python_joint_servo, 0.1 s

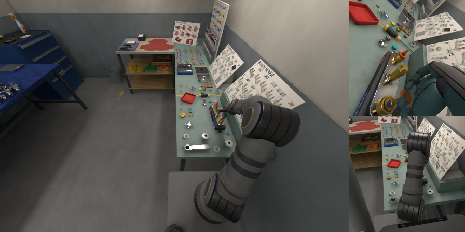R joints 27 22 5 110 11 11 -15, 518 -168 927, 1 0 -100, 95 -30 1, 10, tips 15 23 91, 15 54 92, 6 38 54. Torso joints 548. Base. Head 0 50. Camera 17 158 1516, 64 0 -77, 0 -100 0
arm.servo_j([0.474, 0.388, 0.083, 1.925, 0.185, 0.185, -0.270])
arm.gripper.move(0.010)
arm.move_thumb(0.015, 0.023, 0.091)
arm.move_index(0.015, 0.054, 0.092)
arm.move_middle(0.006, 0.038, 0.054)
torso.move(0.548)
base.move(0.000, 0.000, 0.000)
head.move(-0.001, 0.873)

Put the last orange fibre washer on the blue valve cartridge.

arm.servo_j([0.535, 0.399, 0.139, 1.927, 0.212, 0.174, -0.306])
arm.gripper.move(0.000)
arm.move_thumb(0.014, 0.026, 0.089)
arm.move_index(0.016, 0.048, 0.090)
arm.move_middle(0.006, 0.037, 0.055)
